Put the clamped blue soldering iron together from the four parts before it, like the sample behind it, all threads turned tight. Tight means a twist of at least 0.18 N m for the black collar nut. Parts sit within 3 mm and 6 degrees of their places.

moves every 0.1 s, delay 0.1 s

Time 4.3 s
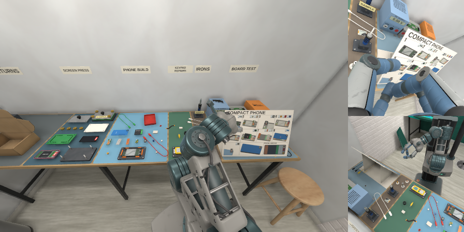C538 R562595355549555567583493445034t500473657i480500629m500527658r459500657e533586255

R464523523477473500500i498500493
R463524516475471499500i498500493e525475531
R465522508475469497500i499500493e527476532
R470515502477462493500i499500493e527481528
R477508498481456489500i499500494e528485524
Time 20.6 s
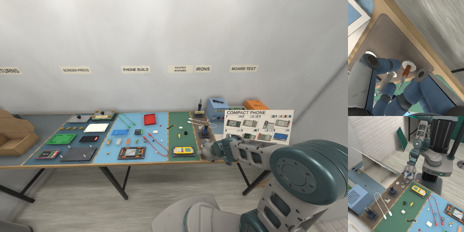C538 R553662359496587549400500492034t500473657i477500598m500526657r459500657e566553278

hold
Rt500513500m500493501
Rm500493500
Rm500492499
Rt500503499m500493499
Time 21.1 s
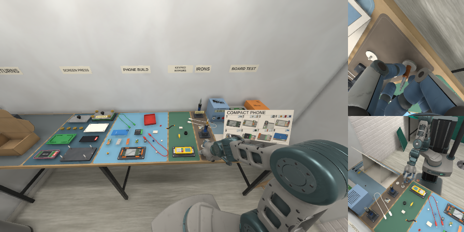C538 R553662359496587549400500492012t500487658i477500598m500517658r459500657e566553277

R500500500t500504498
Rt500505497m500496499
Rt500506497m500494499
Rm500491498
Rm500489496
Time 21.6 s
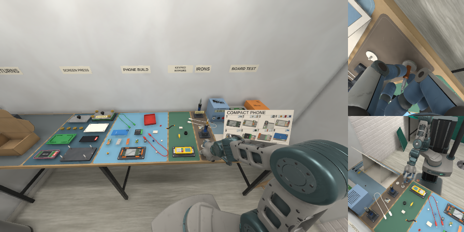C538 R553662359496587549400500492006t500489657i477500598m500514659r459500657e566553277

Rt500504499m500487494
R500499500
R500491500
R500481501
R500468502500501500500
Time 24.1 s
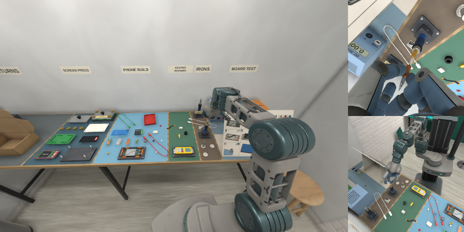C538 R559621401505587549400500510005t500487658i477500598m500512659r459500657e566556298

R502502499
R500503500
R500503500
R500504500
R500505500
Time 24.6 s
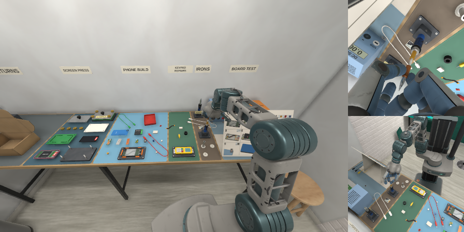C538 R560622401503587549400498510005t500487658i477500598m500512659r459500657e566556298

R500506500
R500506500
R500506500
R499505500
R499505500
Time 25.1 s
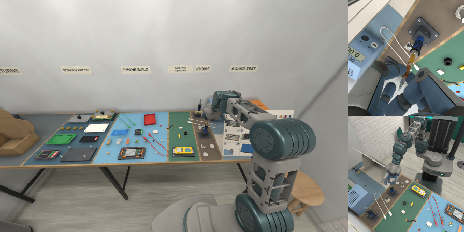C538 R560626401503587549400498510005t500487658i477500598m500512659r459500657e566556299

R500505500
R500505500
R500503500
hold
hold
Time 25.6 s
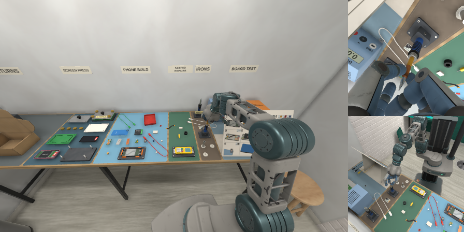C538 R560628401503587549400498510005t500487658i477500598m500512659r459500657e566557299

Rt500490498m500507500
hold
Rt500490498m500507500
Rt500486499m500507499
Rt500493501m500507500
Rt500497501m500508499
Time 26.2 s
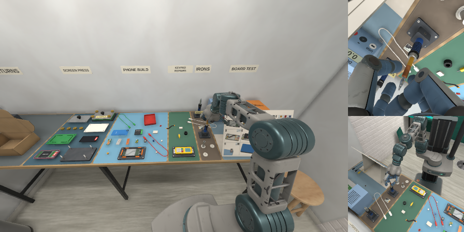C538 R560628401503587549400498510024t500475656i477500598m500519658r459500657e566557299

Rt500502501
Rt500503500
hold
Rt500501500
hold
hold
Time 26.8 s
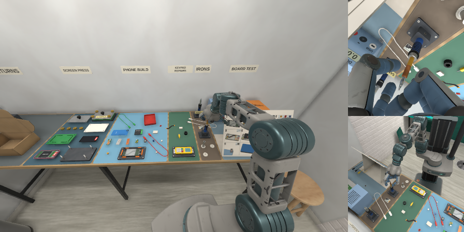C538 R560628401503587549400498510034t500474657i477500598m500526657r459500657e566557299

R500491500
R500480500
R500466499
R500454499
R499446498500499500500
R499443495500498500500
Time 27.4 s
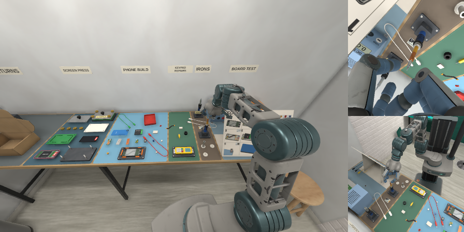C538 R560614401503587549400497510034t500474657i477500598m500526657r459500657e567555297

R498442492500498500500
R497444488501498499500
R495453481501498499500
R494462474500498499500
R494486468500498499500
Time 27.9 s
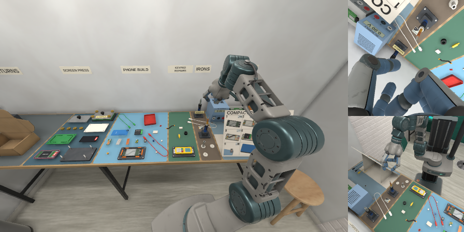C538 R558585395501586551400498506034t500474657i477500598m500526657r459500657e566553295

R491519465500497499500
R494541466500497499500
R494550473500497500500
R493556481500497500500
R495558484500497501500
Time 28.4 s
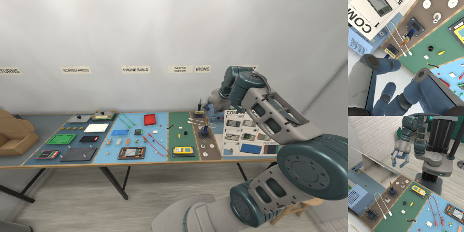C538 R555594379500586551400500501034t500474657i477500598m500526657r459500657e570552278

R497558487501497501500
R498558491501497500500
R499556493
R499552495500498500500
R499545497500498500500
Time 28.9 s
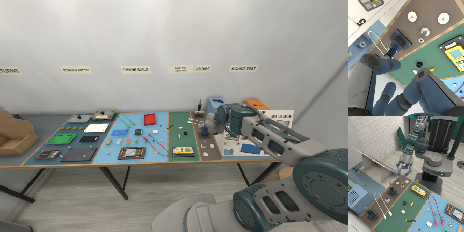C538 R553625373498585553400500496034t500474657i477500598m500526657r459500657e572552271

R500538498
R500530499500499500500
R500522499
R500513499
R500505500
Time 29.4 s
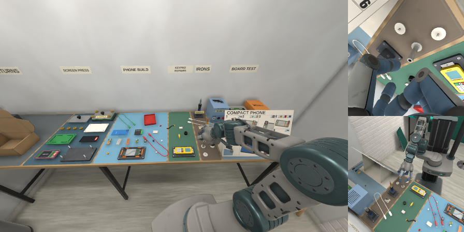C538 R553644372497585553400500494034t500474657i477500598m500526657r459500657e570552277

R500501500
hold
R500500500
R500504502
R500511504
R499517505
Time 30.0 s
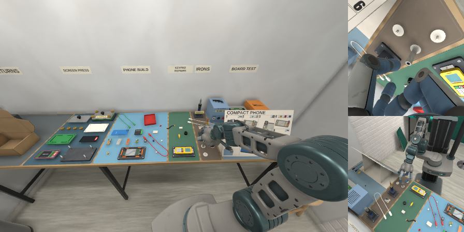C538 R553646372497585553400500494034t500474657i477500598m500526657r459500657e570552279

R499520505e493504516
R500518505
R500514503
R499509503
hold
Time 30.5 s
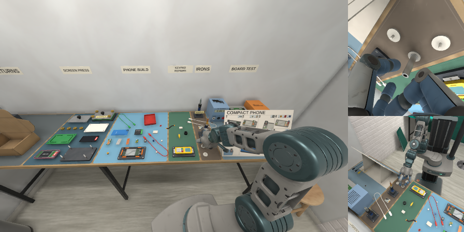C538 R553655375497585552400500494034t500474657i477500598m500526657r459500657e567553287

hold
hold
Rm500498500
Rt500513500m500493501
Rm500493501
Rm500493500
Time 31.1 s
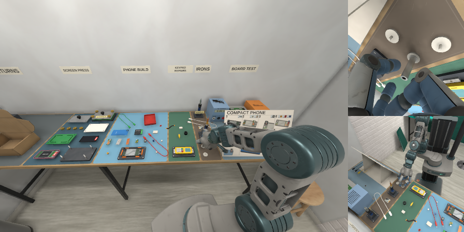C538 R552656375497585553400500494030t500476657i477500598m500525658r459500657e567553288

Rm500492499
Rt500501500
hold
Rm500494499
Rm500492499
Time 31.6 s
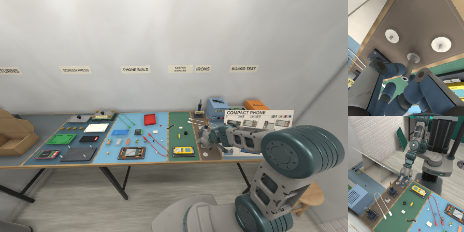C538 R552656375497585553400500494012t500486658i477500598m500516658r459500657e567553288

Rt500502500m500491498
Rt500504499m500490497
Rt500506498m500491495
Rt500508497m500493495
R500499500
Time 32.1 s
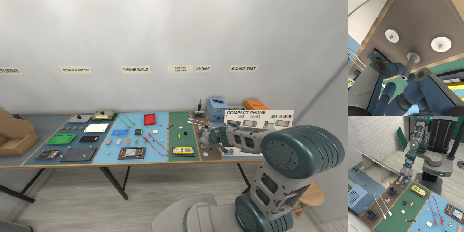C538 R552656375497585553400500494010t500485659i477500598m500513659r459500657e567553288

R500490500
R500478501
R500463502500501500500
R501451503500503500500
R502443506500503500500
